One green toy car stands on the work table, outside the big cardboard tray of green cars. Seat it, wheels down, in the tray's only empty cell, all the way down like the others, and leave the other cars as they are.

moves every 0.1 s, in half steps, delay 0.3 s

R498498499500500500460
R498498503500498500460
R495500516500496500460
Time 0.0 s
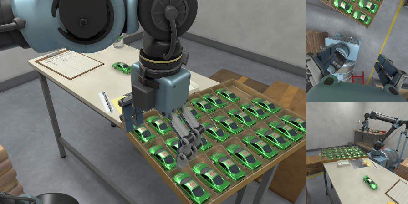C535 R502584338500600500574500432120

R490504537500490500464
R486506562500484500500
R482506582502482501500
R481508591502482501500
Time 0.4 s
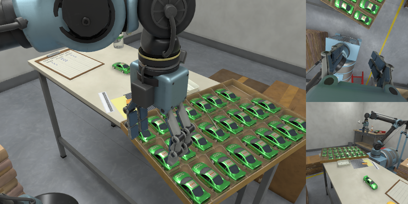C535 R501584341500600499575499434079

R480508597503480499500
R479508606503478499500
R475510611503478502500
R476510613503478502500
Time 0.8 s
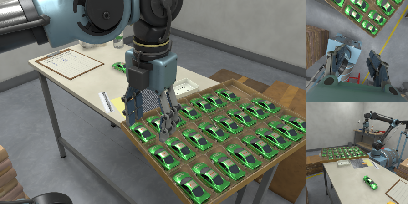C535 R498586358500600498583499444074

R477510612503478502500
R477510612503478502500
R477510612502478501500
R476510613502480501500
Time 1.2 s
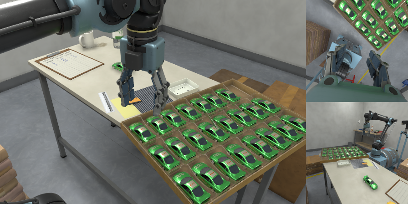C535 R493588381501600499591499458074

R478510614503480502500
R479510613503478502500
R477510612502478501500
R476510613502478501500
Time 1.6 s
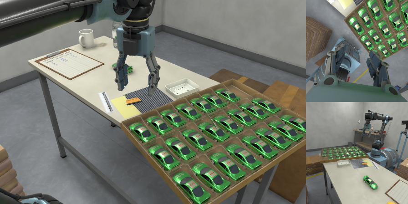C535 R489591405500600498596499472074

R478510614502478501500
R479510613502478501500
R479510613502478501500
R479510613503478499500
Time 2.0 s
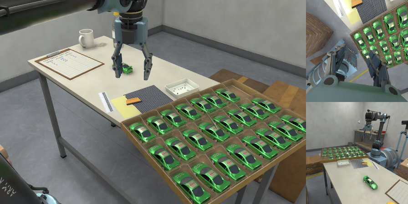C535 R484593428500600499599500488074

R479510613503478499500
R479510613502480501500
R480510614502480501500
R479510613502478501500
